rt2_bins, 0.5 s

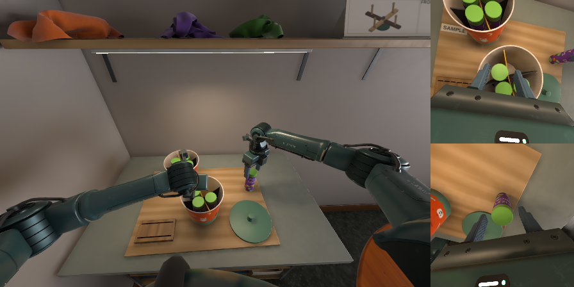R 522 -291 131, 0 1 -100, 40 -92 -1, 68. L 468 -24 178, 51 -13 -85, -24 -97 0, 52. Base. Camera 114 -20 628, 78 -19 -59, -23 -97 0

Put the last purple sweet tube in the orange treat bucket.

0 128 128 128 128 128 128 98 112 106 136 131 133 32 135 128 128 128
